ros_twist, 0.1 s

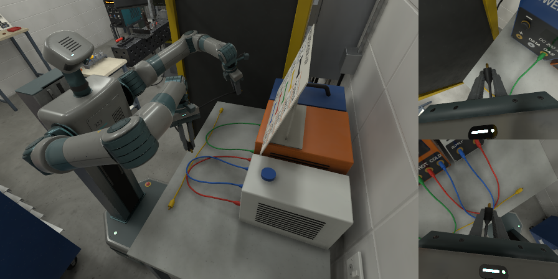R 448 59 174, 15 -19 -97, -66 -75 4, 22. L 530 526 173, 12 34 -93, 73 -67 -14, 22. Base. Camera 780 -476 820, -29 65 -71, 93 35 -6

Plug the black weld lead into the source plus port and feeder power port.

right_twist: {linear: {x: 0.079, y: 0.236, z: -0.018}, angular: {x: 0.42, y: -0.09, z: 0.54}}
right_gripper: {position: 0.000}
left_twist: {linear: {x: 0.023, y: 0.008, z: -0.003}, angular: {x: -0.10, y: 0.01, z: -0.62}}
left_gripper: {position: 0.000}
cmd_vel: {linear: {x: 0.000, y: 0.000}, angular: {z: 0.00}}
